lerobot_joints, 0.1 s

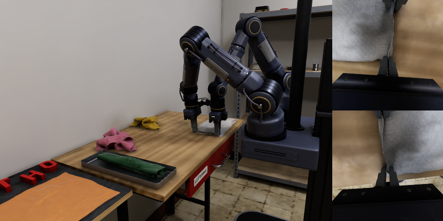R joints -61 54 -16 113 -6 34 54, 294 54 815, 0 -9 -100, 2 -100 9, 8. L joints -2 49 20 105 -39 46 -129, 416 56 815, -10 -9 -99, -1 100 -9, 2. Torso joints 488. Base. Camera -107 1166 1219, 52 -82 -24, -85 -53 -3
{"right_j1.pos": -61.2, "right_j2.pos": 53.9, "right_j3.pos": -15.9, "right_j4.pos": 112.9, "right_j5.pos": -6.4, "right_j6.pos": 33.7, "right_j7.pos": 54.1, "right_grip.pos": 7, "left_j1.pos": -2.4, "left_j2.pos": 49.1, "left_j3.pos": 19.8, "left_j4.pos": 104.6, "left_j5.pos": -39.5, "left_j6.pos": 46.1, "left_j7.pos": -129.2, "left_grip.pos": 2, "t1.pos": 488.0, "forward.pos": 0.0, "left.pos": 0.0, "turn_left.pos": 0.0}

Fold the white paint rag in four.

{"right_j1.pos": -61.0, "right_j2.pos": 54.0, "right_j3.pos": -15.9, "right_j4.pos": 112.8, "right_j5.pos": -6.4, "right_j6.pos": 33.7, "right_j7.pos": 53.9, "right_grip.pos": 6, "left_j1.pos": -2.4, "left_j2.pos": 49.0, "left_j3.pos": 19.8, "left_j4.pos": 104.7, "left_j5.pos": -39.4, "left_j6.pos": 46.2, "left_j7.pos": -129.3, "left_grip.pos": 3, "t1.pos": 487.9, "forward.pos": 0.0, "left.pos": -0.1, "turn_left.pos": 0.0}
